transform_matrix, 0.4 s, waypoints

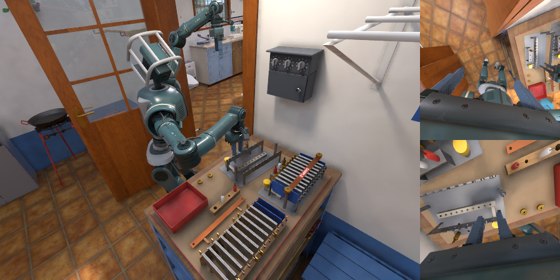R 382 -332 1067, 0 0 -100, -90 -44 0, 28. L 396 131 1448, 0 0 -100, 0 -100 0, 110. Base. Camera 193 -1086 1683, 7 82 -57, 99 -14 -9
right matrix: 0.441 -0.898 -0.002 0.382 -0.898 -0.441 -0.002 -0.332 0.001 0.003 -1.000 1.067; gripper: 0.028
left matrix: 1.000 0.001 0.000 0.396 0.001 -1.000 -0.002 0.131 0.000 0.002 -1.000 1.448; gripper: 0.110
base: 0.000 0.000 0.000

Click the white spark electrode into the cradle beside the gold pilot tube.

right matrix: 0.446 -0.895 -0.003 0.301 -0.895 -0.446 0.008 -0.456 -0.009 -0.001 -1.000 1.046
left matrix: 1.000 0.001 0.001 0.396 0.001 -1.000 -0.001 0.131 0.001 0.001 -1.000 1.448
